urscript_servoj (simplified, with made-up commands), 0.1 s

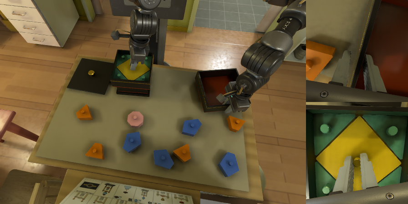R joints 125 -9 -116 109 -65 26 97, 425 -35 132, 6 -25 -97, -97 -25 0, 13. L joints 110 43 -126 94 -66 13 -120, 542 382 41, 0 0 -100, -98 -19 0, 22. Torso joints 641. Base. Camera 884 85 696, -46 -3 -89, -8 100 1
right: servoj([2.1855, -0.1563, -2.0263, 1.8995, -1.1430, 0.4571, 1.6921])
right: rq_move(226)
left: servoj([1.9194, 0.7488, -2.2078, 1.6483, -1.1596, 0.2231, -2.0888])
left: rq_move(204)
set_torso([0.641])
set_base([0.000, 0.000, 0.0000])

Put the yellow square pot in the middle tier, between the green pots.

right: servoj([2.1858, -0.1559, -2.0248, 1.8988, -1.1447, 0.4584, 1.6950])
right: rq_move(234)
set_base([0.000, 0.000, 0.0001])
